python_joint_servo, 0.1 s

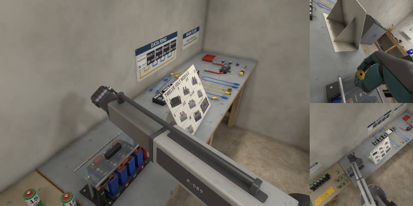R joints 13 90 201 -32 -111 120, 637 -243 153, 0 0 -100, -76 -65 0, 21, tips 16 28 122, 23 64 122, 6 65 123, -8 29 64, -17 31 57. Torso joints 698. Base. Camera 177 283 762, 46 -70 -55, -83 -55 0
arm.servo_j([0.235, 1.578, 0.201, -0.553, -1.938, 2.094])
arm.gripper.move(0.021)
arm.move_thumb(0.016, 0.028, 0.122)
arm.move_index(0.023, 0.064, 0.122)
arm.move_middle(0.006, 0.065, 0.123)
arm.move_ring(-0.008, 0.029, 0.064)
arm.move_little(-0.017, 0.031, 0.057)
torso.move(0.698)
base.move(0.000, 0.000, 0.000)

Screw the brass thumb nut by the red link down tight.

arm.servo_j([0.233, 1.578, 0.201, -0.555, -1.934, 2.088])
arm.gripper.move(0.008)
arm.move_thumb(0.016, 0.029, 0.122)
arm.move_middle(0.007, 0.065, 0.123)
arm.move_ring(-0.007, 0.029, 0.065)
arm.move_little(-0.018, 0.031, 0.056)
